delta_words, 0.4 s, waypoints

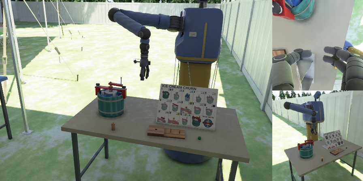R 71 555 1766, 1 100 1, 28 -1 96, 32, tips 0 -28 159, 15 27 160, -15 27 160. Base. Camera 822, 0 35 94, 100 -1 0

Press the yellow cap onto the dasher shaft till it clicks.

R right 130 down 66 away 46 tipaway 1t500500500i500499500m500499500 B500500500
